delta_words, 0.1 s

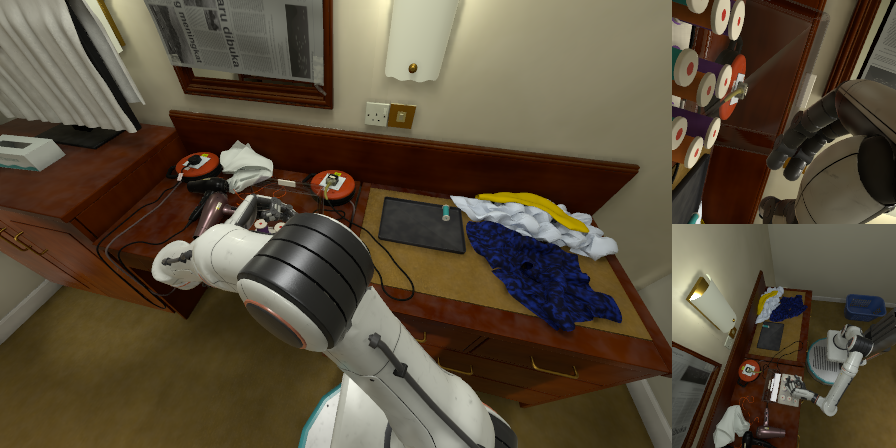R -126 542 488, 90 34 27, -24 -11 96, 28, tips 21 42 176, 34 92 178, 9 91 178, -14 57 94, -30 55 84. Base. Head 13 48. Camera 747, 0 74 67, 100 0 0

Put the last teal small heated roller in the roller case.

R right 66 up 9 away 12 tipaway 1 cw 10 tipleft 7 close 1t499500500i500500500r500500500l500500500 B500500500
